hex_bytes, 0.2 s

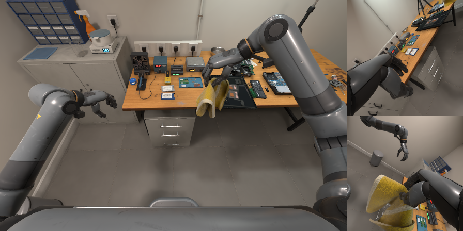R 152 328 411, -10 99 2, -98 -10 16, 3, tips 23 43 121, 25 65 126, 6 60 124, -13 56 121. L -301 460 383, 4 99 9, -48 10 -87, 44, tips 16 -17 124, 26 -77 125, 6 -77 125, -15 -77 121. Base. Head 0 53. Camera 1435, 0 79 61, 100 0 0

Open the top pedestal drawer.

800800800800800800FFF8008008008008008008008008008008008008008008008008008008B7800800800800800800800800800800800800800800800800800
